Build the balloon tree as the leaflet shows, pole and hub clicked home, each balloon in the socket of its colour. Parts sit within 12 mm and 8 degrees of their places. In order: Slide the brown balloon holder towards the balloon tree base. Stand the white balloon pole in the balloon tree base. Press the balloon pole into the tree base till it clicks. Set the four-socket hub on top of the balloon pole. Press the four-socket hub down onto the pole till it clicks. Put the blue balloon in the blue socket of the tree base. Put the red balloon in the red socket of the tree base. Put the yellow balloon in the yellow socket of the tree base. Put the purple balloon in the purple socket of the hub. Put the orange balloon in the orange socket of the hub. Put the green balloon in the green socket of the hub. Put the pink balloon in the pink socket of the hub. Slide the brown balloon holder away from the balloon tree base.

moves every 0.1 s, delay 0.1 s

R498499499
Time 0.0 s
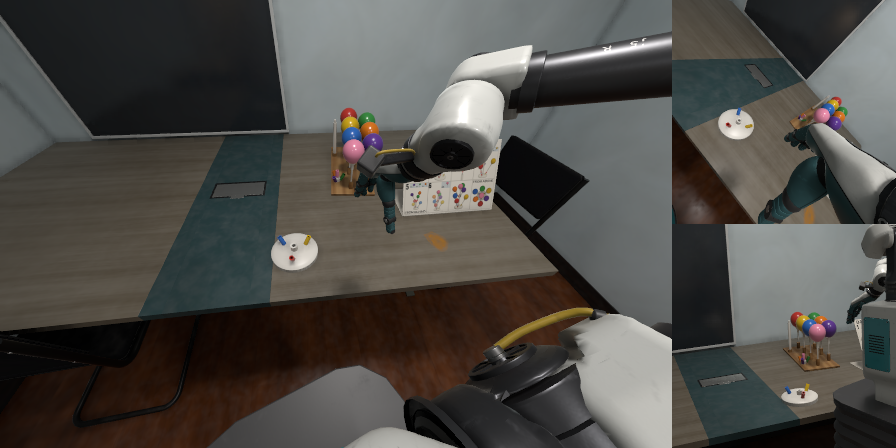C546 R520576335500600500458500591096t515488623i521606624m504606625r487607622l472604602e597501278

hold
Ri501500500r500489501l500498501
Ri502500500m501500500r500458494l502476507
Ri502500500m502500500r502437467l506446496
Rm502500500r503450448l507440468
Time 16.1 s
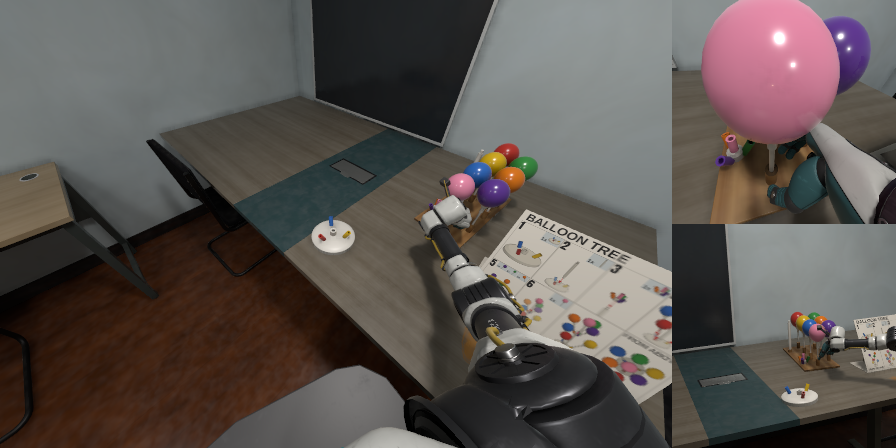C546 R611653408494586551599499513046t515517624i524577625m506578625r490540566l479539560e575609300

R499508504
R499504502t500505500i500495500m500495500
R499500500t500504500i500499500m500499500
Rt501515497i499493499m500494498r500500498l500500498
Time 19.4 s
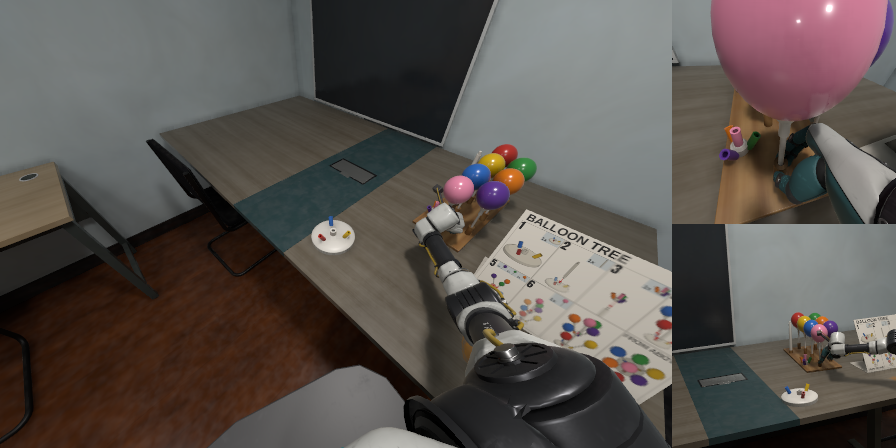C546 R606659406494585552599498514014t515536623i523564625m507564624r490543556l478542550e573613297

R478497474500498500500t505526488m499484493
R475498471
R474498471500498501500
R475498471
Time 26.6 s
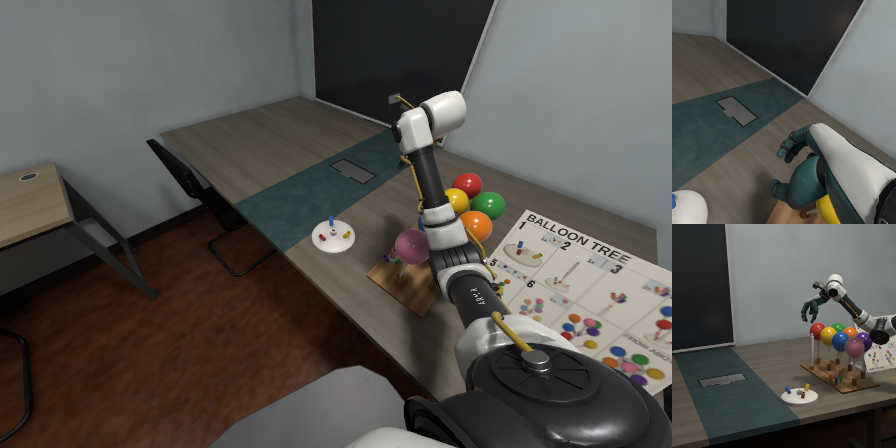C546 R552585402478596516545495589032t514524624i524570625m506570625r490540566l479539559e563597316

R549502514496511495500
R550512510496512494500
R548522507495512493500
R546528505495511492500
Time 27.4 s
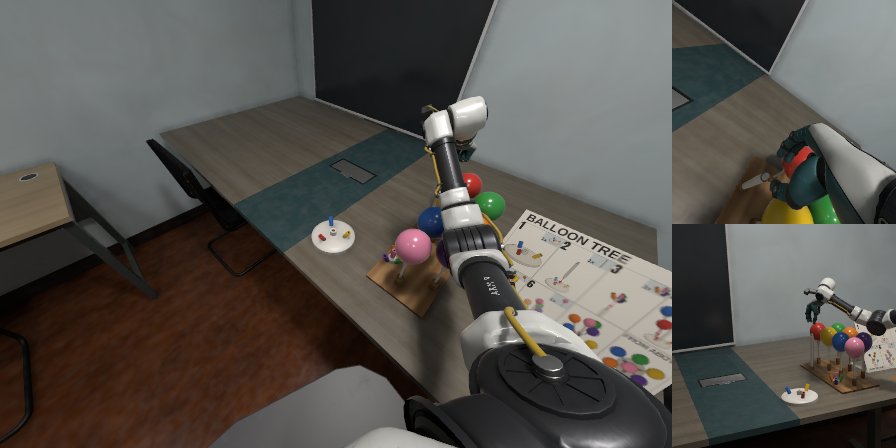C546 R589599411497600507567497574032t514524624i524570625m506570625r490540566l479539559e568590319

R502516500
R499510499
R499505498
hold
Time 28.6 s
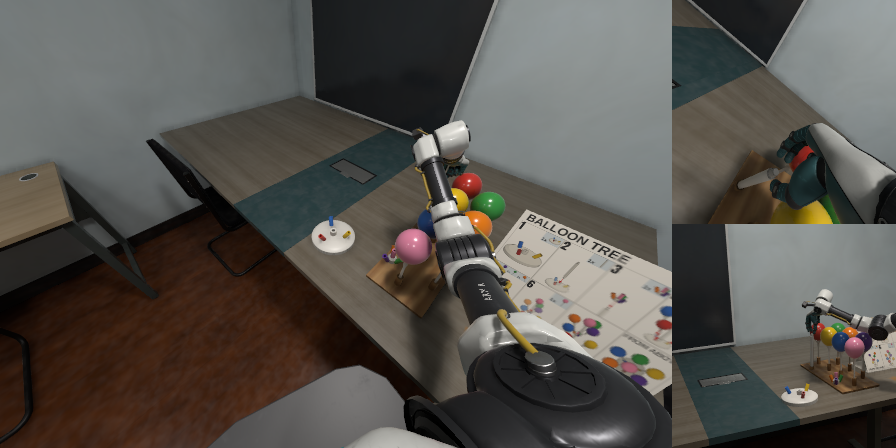C546 R590612412504600505568494573032t514524624i524570625m506570625r490540566l479539559e566595316

R500512499t501505500i500496500m500495500
R499505499501500499500t501511500i500490500m500489500
R499501499i500490500
R499500498t500504499i500499500m500498499
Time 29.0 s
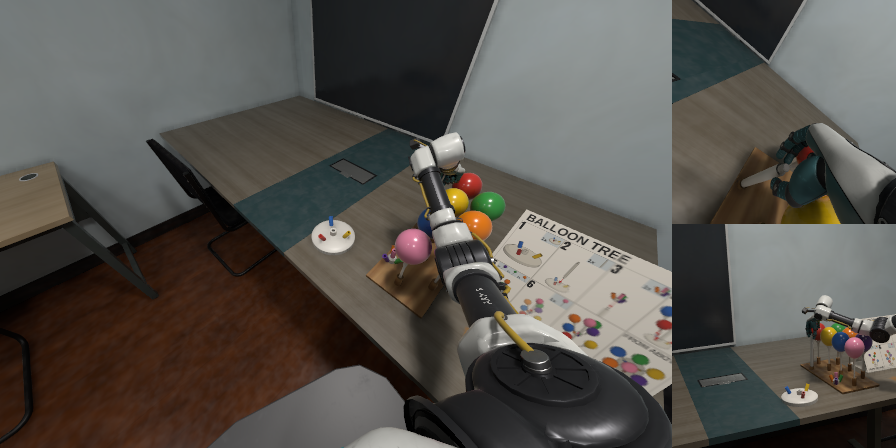C546 R591618412504600505568494573022t515529624i524566625m506565625r490540566l479539559e566597315

Rt501517494i499494498m499493496r500501498l500500498
R500500498t503530486i498487495m499486493r500500497
Rt504535482i497482493m499481491l501500497
R500499499r500500497
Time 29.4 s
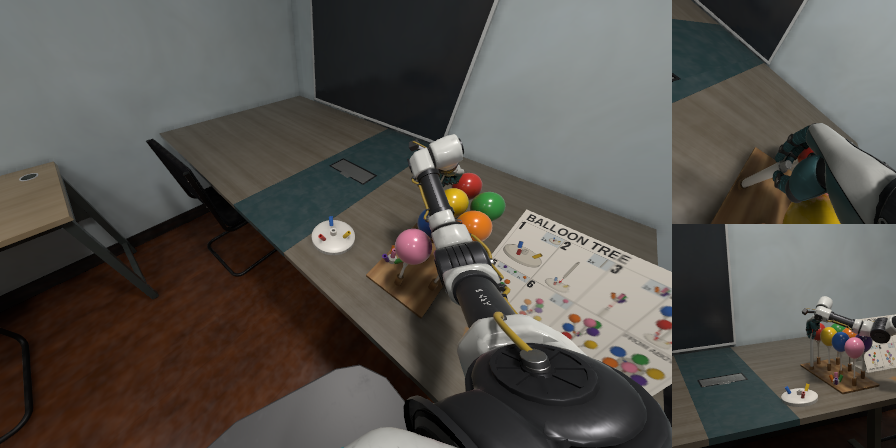C546 R591619412505600505568493573009t516537623i524561624m506561624r490540564l479539558e566598314

Ri497482493m500481491r500500497l501500498
Rr500500497l500500498
Rr500500497l500500498
R499499498t503531484i496486494m495482491r500500497l500500498
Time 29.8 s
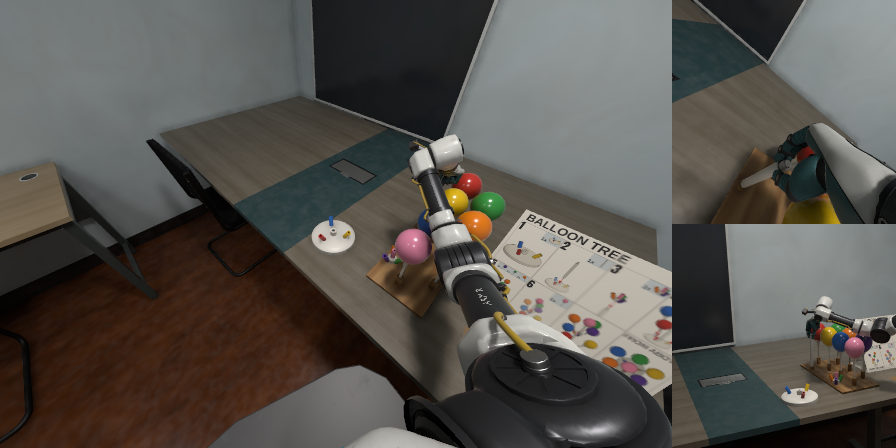C546 R591619412505600506568493573009t516537623i525559624m510562625r491540561l479539555e566598315

R499495498t503527487i496489495m494484492l500501498
R499490498t504524490i496491497m495485494r499501498l500501498
R499482498t504519492i498493497m497486493
R497477497t503514495i499494498m499489495r500501498l500501499
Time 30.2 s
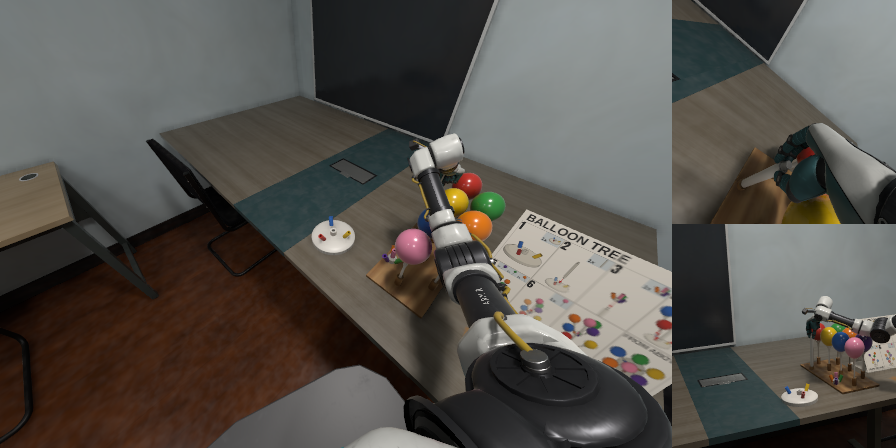C546 R591618412505600505568493573009t514537623i524559624m506562625r490540558l479540553e566598315

R490478494499496501500m500490496r500501499l500501499
R481484490499493501500t501518493i498491496m500489495
R472488487498489500500t501522491i498489496m500488495r500502499
R465489484498486500500
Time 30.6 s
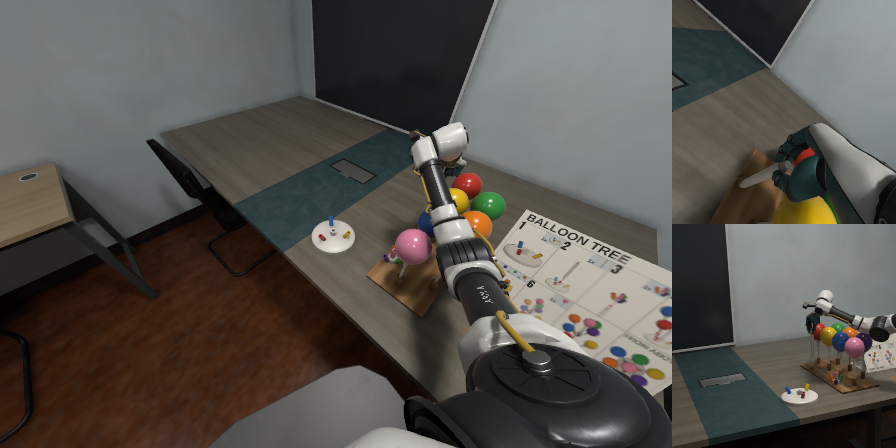C546 R587611410504600505564494576009t517536623i524560625m506560624r490541557l478541551e567597315

R460490482497483501500t501524490i498488496m500486494
R459491481497482501500t502528487i497485494m499484492
R459493480497482501500t502531485i497484493m499482491
R461494480497483501500t502532483i496483493m498481490
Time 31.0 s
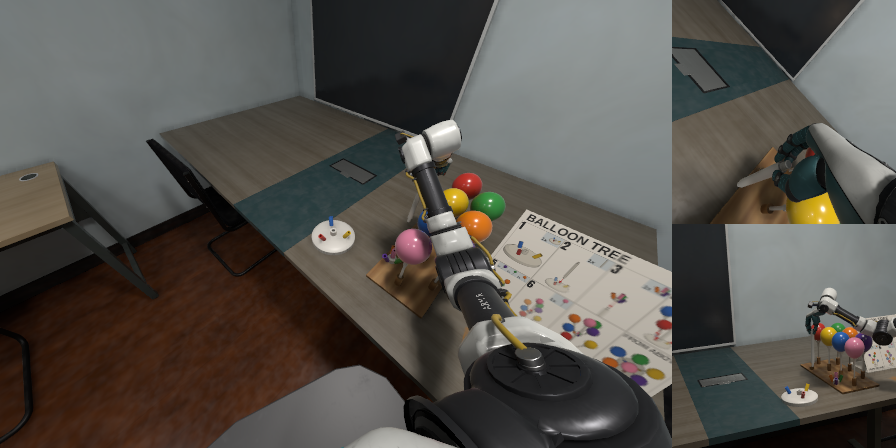C546 R572607404503600502546497589009t517537623i524560624m507560625r490543556l478541551e567601312

R465495481498485501500t502531485i496484494m498482491
R472496484498488501500t502529486i497485494m500483491
R481498488498492501500t501526488i498484494
R488498493499494501500t498519492i498487495m502488494r499501499l500501499
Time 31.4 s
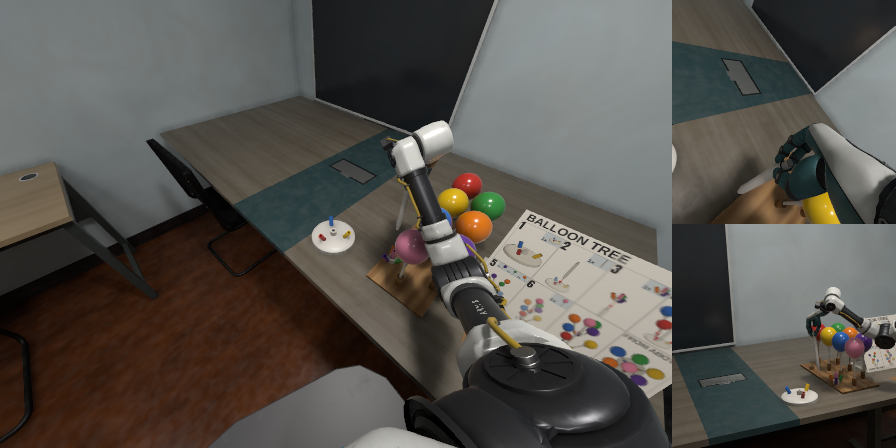C546 R558606396502600500526500597005t518539622i524560625m503559625r490543556l478541551e565605310

R494499496t495512495i497492497m501491495
Rt495510497i497494498m501492496
Rt495508497i498495498m501492496
Rt497509497i498495498
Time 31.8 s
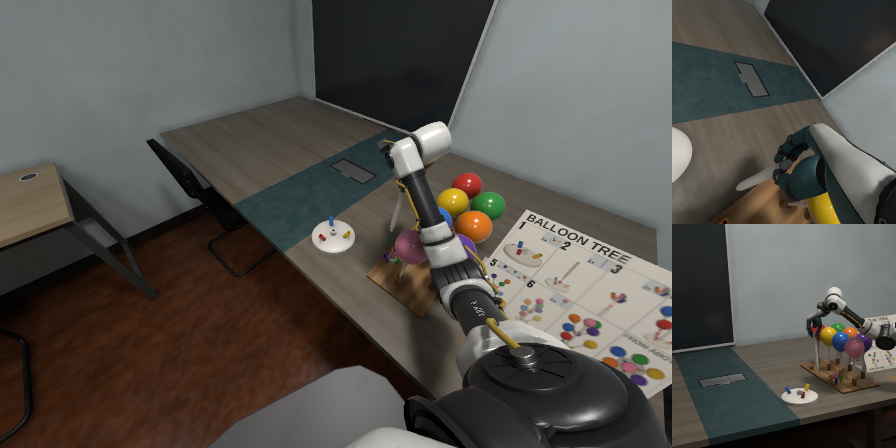C546 R555606395501600499521501598007t517538623i525559624m505561625r490543555l478542550e565606309

Rt499510496m500490495r500500501
Rt500513496m500488495l500499501
R499499499t501515494i498495498m500488494e501496497
Rt501518493i498493498m500486494e501493494
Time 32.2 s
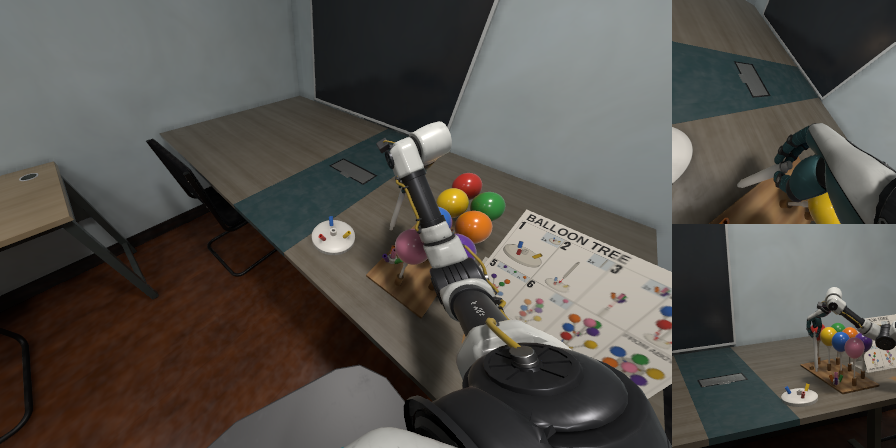C546 R555606395501600499521501598009t514536623i524558624m506561625r490543556l478542550e565606309

Re501489492
Rt501518493i498492497m500486493e501489491
R500499498e501487490
Rt501517493i498493497e501486490
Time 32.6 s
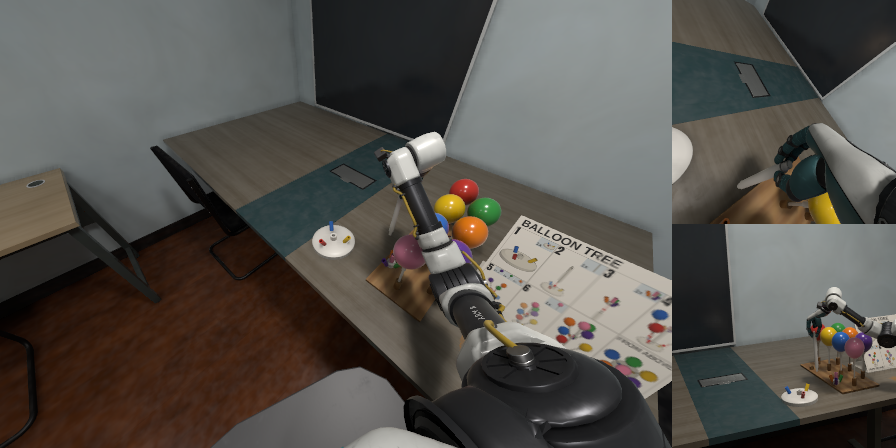C545 R554612396501600499521501598008t514537623i524558624m505561625r490543556l478542551e564608308

Rt501516494i498494498m500487494e501485491
R499499499e500487492
Re500488493
R499498499e500490494
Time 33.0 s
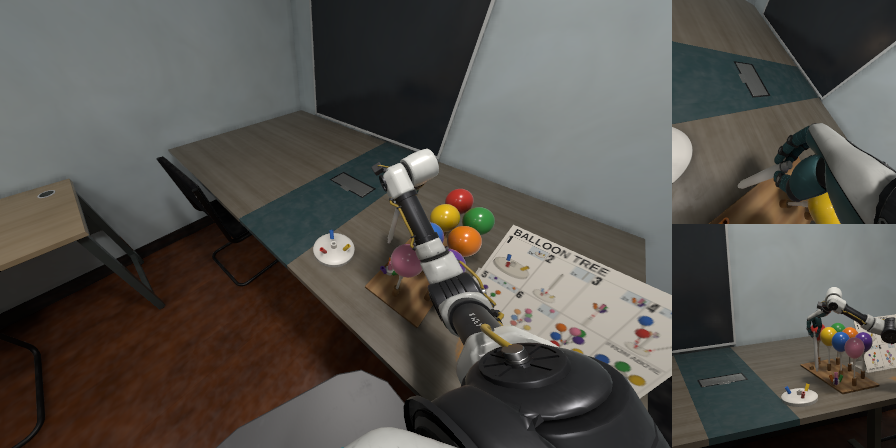C544 R553620398501600499521501598008t514537623i524558624m505561625r490543556l478542551e563610306

Re501493496
R500498498
hold
hold
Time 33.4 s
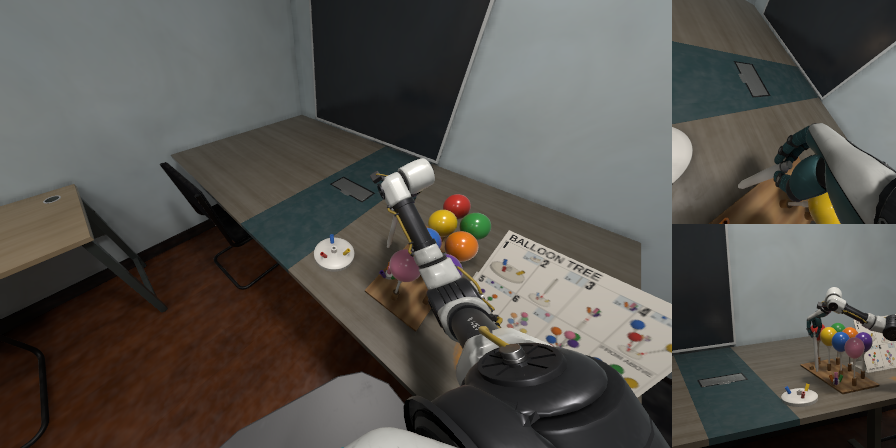C544 R552626399501600499521501598008t514537623i524558624m505561625r490543556l478542551e562613305

hold
hold
hold
B503502498
Rt502515495 B510508494
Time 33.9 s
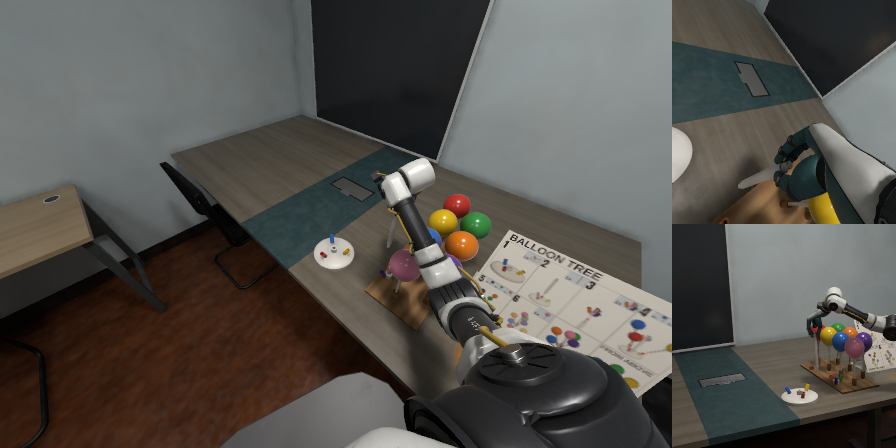C544 R553625399501600499521501598008t514537623i524558624m505561625r490543556l478542551e563613305

B520516489
B530524484
R493499502 B538529479
B543533476
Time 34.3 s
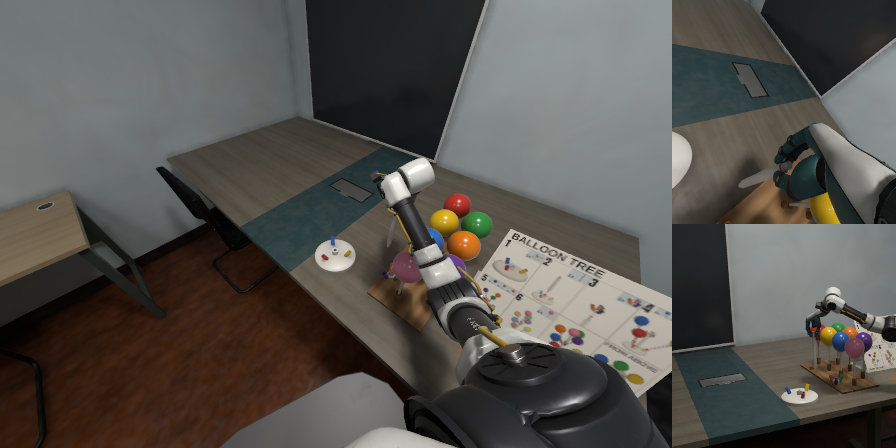C543 R551625399501600499521501598008t515536624i524558624m505561625r490543556l478542551e558613307

Rt501514495 B545535475
Rm500488494 B544535475
Ri498494498 B541532476
B536527480
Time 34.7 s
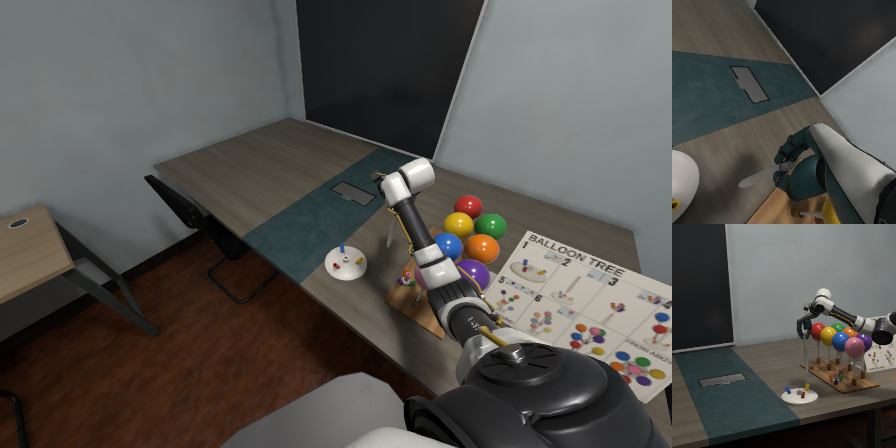C544 R553625399501600499521501598008t515536624i524558624m505561625r490543556l478542551e563613305

B528521484
B518514489
B508507495
hold
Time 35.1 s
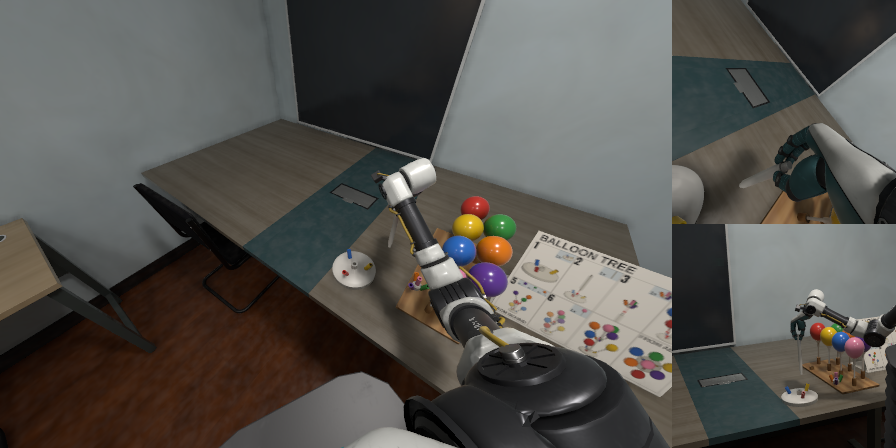C544 R554625398501600498521501598008t515536624i523558624m505561625r490543556l478542551e565612304

hold
hold
hold
hold
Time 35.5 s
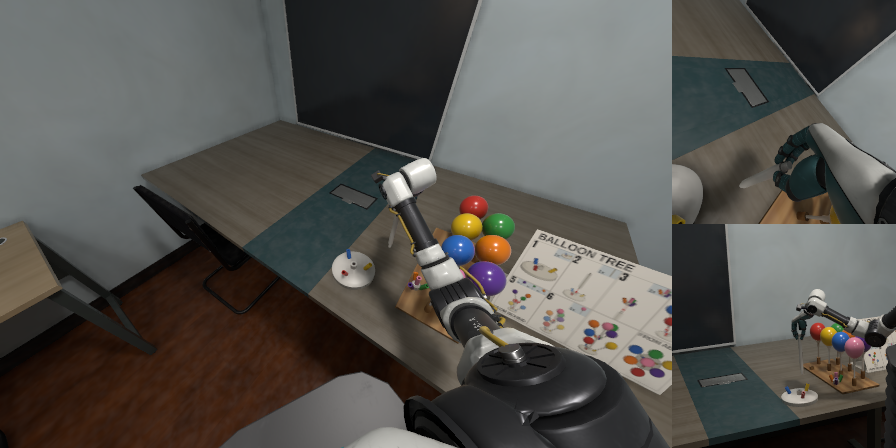C544 R553625399501600499521501598008t515536624i523558624m505561625r490543556l478542551e562613306

hold
hold
hold
hold
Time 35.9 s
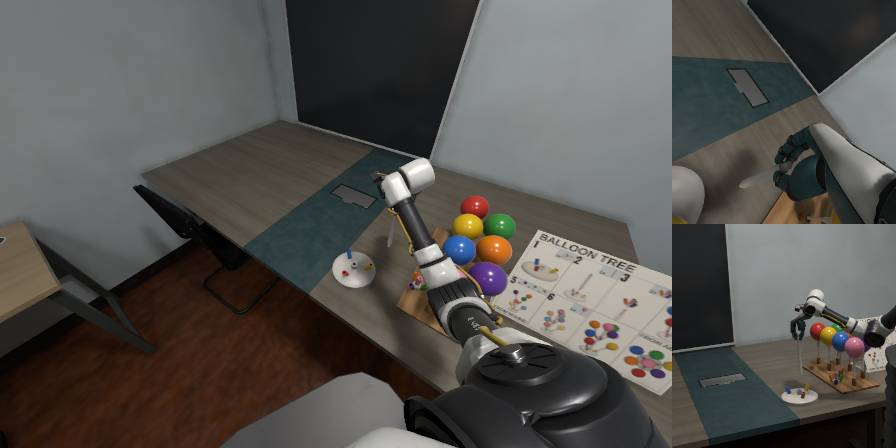C544 R552625399501600499521501598008t515536624i523558624m505561625r490543556l478542551e563613305

hold
R496498497500498500500
R491498494500496500500
R483498490500493499500
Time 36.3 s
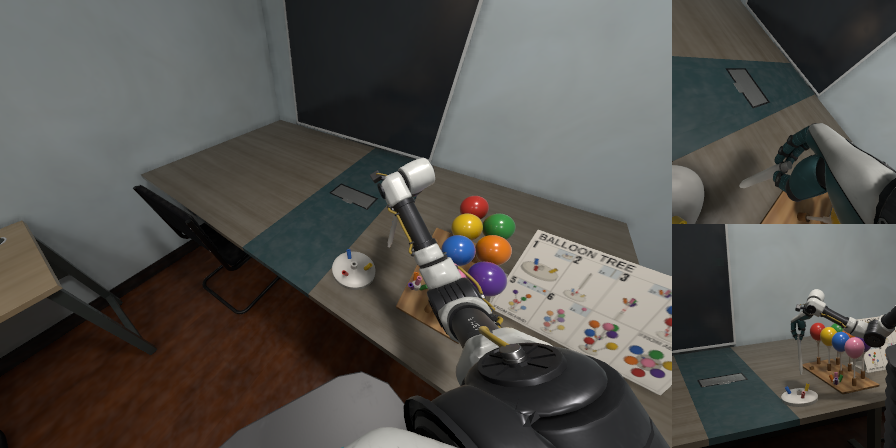C544 R552625399501600499520501598008t515536624i523558624m505561625r490543556l478542551e562613305

R476497486501490499500
R470497482501487500500
R467497480501485500500
R464496478502483500500
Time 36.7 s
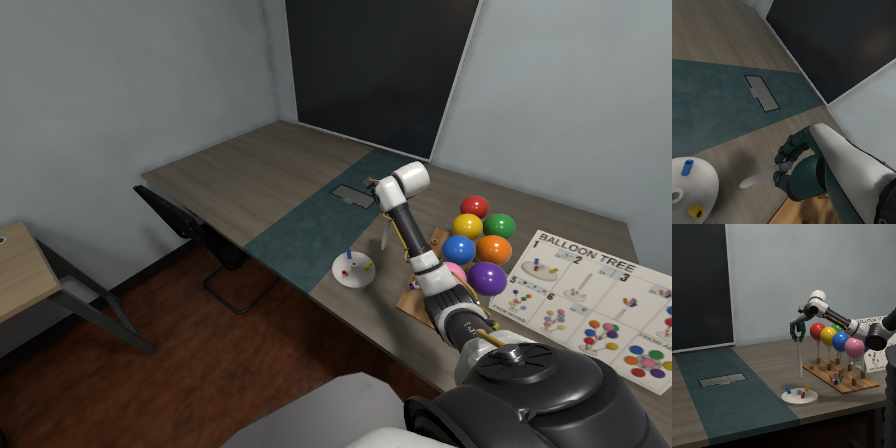C544 R545625395502600500509500600008t515536624i523558624m505561625r490543556l478542551e560616303

R463495478502483501500
R461494476502483501500t500514495i498493497m501488494
R461494475501484501500
R466494478501486500500
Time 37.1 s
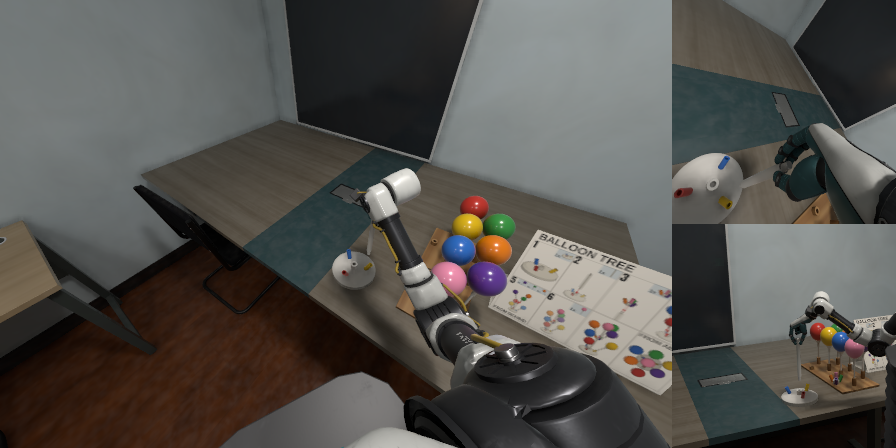C544 R528624385501600503483497599008t515536624i523558624m505561625r490543556l478542551e554621298

R474496483501490500500t500517494i498493497m500487494
R484502489500494500500t500516494
R493508494
R498508498
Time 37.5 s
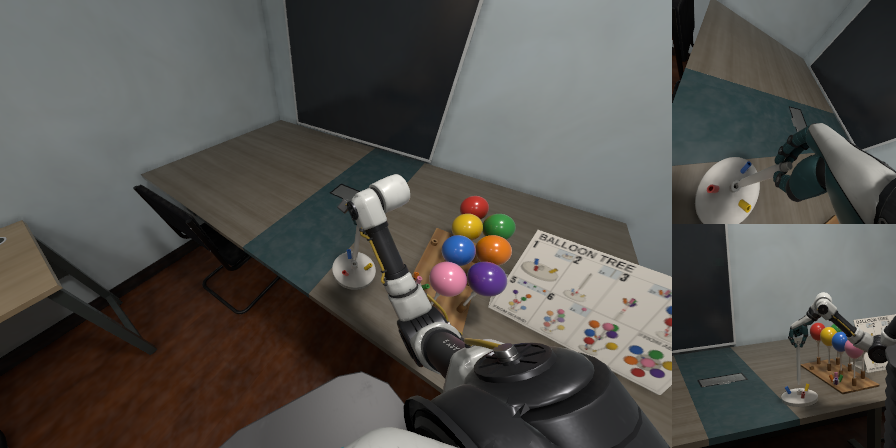C544 R518623378501600504468496595009t514536624i523558624m506561625r490543556l478542551e547625295

R499505499500500501500t501517494
R499501499
hold
hold
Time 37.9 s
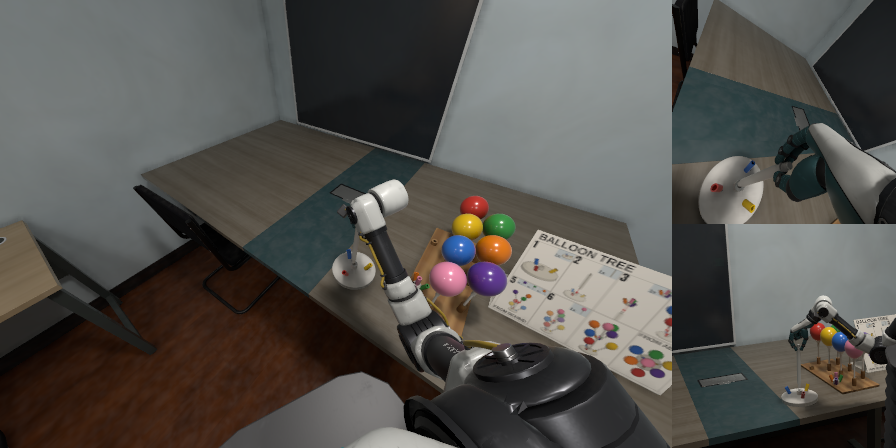C544 R517626378500600504468496595009t515536624i523558624m506561625r490543556l478542551e547626293

R498502499501500498500
R497506500501500497500
R497507500501500497500
R499505500
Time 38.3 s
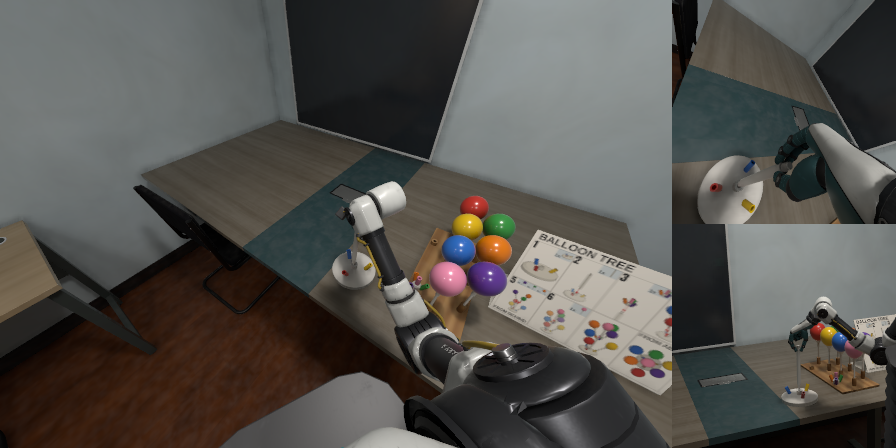C544 R517628378502600505468496595009t515536624i523558624m506561625r490543556l478542551e545627292

R501503499
R502501498
R500500499
R498500500
